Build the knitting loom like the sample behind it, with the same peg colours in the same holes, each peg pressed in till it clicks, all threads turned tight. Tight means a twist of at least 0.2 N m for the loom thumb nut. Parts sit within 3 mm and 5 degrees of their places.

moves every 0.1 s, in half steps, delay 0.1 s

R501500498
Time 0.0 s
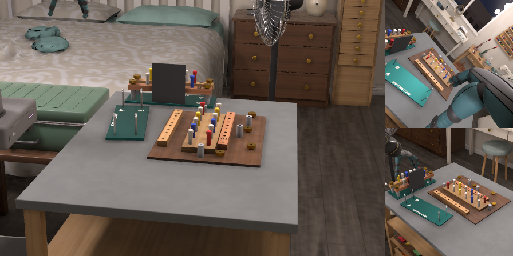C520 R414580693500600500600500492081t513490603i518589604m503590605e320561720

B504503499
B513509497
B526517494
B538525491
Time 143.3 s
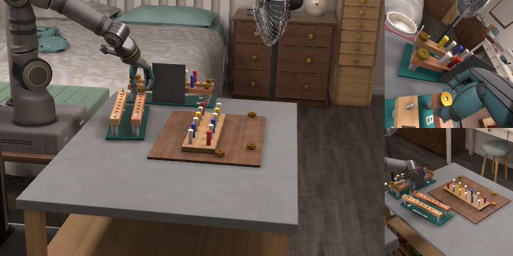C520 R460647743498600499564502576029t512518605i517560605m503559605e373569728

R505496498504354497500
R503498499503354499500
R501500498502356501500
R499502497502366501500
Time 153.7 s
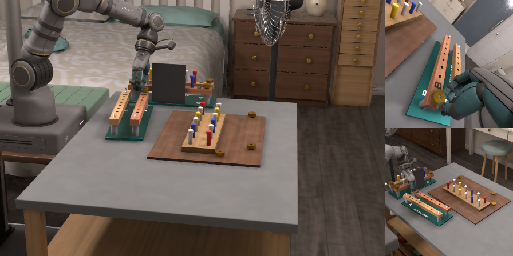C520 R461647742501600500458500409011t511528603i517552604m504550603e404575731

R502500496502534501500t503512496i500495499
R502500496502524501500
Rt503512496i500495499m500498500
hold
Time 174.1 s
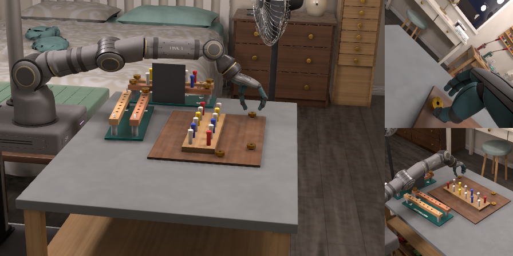C520 R549655727514599496596485476034t513516604i518563605m503563605e438617730

hold
hold
hold
R500512500t500504500i500495500m500495500
R498522499
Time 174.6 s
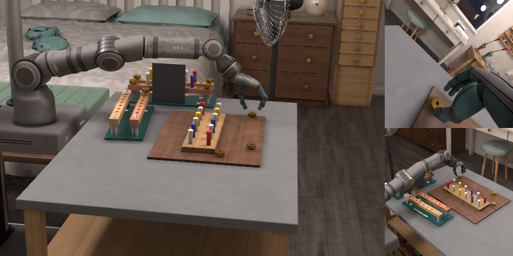C520 R549655727514599496596485476034t513516604i518563605m503563605e438616729

R498530499t500504500i500495500m500495500
R498528499t500504500i500495500m500495500
R498520499i500495500m500496500
Rt499503500
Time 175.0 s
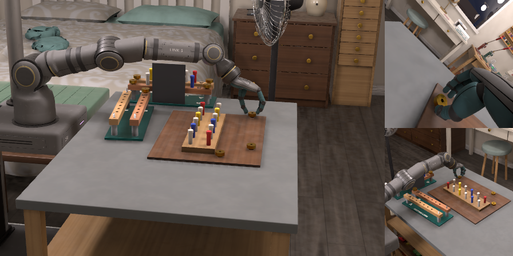C520 R549659727514599496596485476024t513520604i518557605m503557605e438616729

Rt499501500i499500500
Rt500503499i500498499
R500500500t501507498i500495498m500498499
Rt501508498m500497499
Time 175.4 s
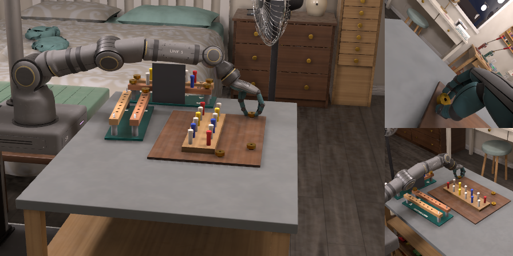C520 R549660727514599496596485476021t513521604i518555605m503555605e438616728

Ri500495499m500496499
R500496500
R500476500i499495499
R497452501t501508499
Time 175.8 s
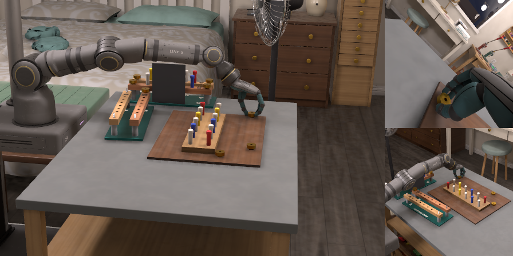C520 R549660727514599496596486476019t513522604i518554605m503554605e438616728

R493418505t500509498i499494499
R485396513
R471392523
R457406537e461416490
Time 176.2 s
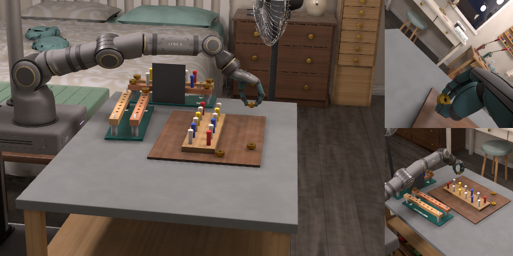C520 R548650728514599496596485476019t513522604i517554605m503554605e437614730

R437434556e443394481
R421460570e429390485
R406478583e420392501
R396488589500500500500e417404515
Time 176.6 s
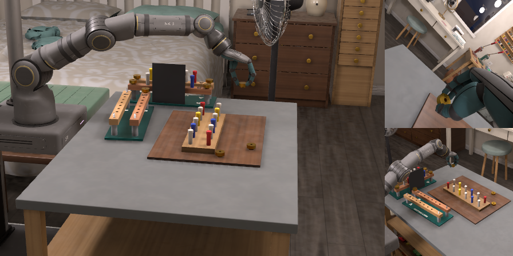C520 R540637736514599496596485476019t513522604i517554605m503554605e430598728

R392492592e419416525
R392494594e421430528
R392492594
R392492594
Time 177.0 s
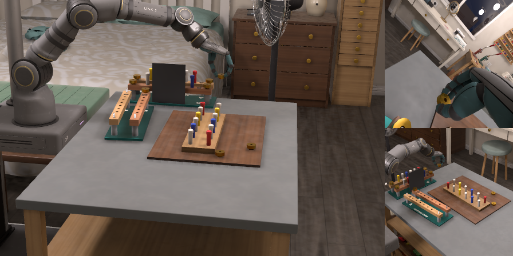C520 R523635751515599496596484476019t513522604i517554605m503554605e416583731

R393492595
R393492595
R395490596
R395490596
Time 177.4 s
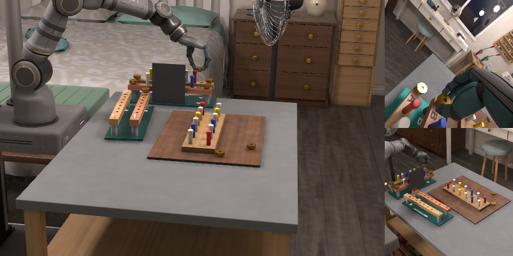C520 R505634767515599496596484476019t513523604i517554605m503554605e404575737

R396490594
R394490593
R394490593
R394490593
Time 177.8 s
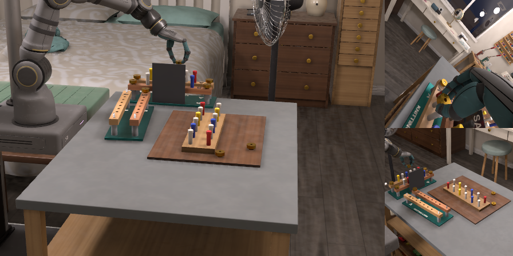C520 R488633783515599496596485476019t513522604i517554605m503554605e395572741

R396490594
R397492592
R408494584
R420498572
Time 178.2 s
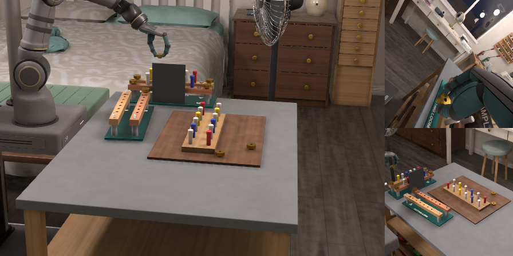C520 R471631799515599496596485476019t513523604i517554605m503554605e390571744

R443504552
R462508532
hold
R493504505
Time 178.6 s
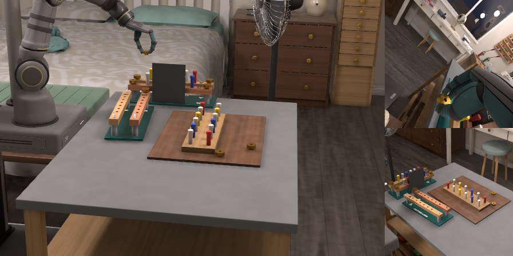C520 R460632809515599496596485476019t513523604i517554605m503554605e391571747

hold
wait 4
R502498496
hold
hold
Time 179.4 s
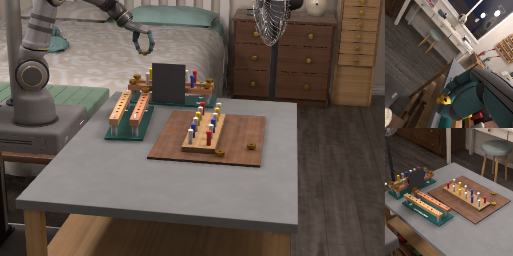C520 R459632810514599496596485476019t513523604i517554605m503554605e391571747

R502500496 B500497500
B500489500
B500476500
B500463500
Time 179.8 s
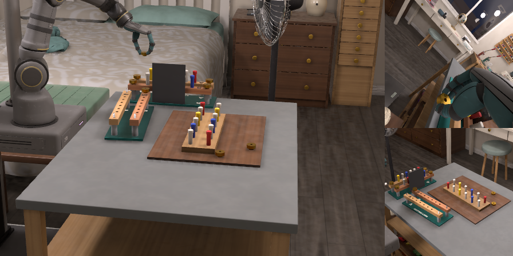C520 R458632807514599496596485476019t513523604i517554605m503554605e391571745

B500451500
B500443500
R501498498 B500437500
B500434500
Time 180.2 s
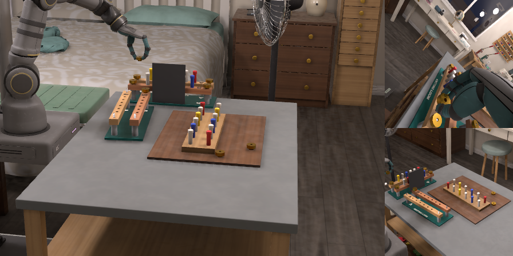C520 R455632786514599496596485476019t513523604i517554605m503554605e388571727

B500433500
B500435500
B500440500
B500448500
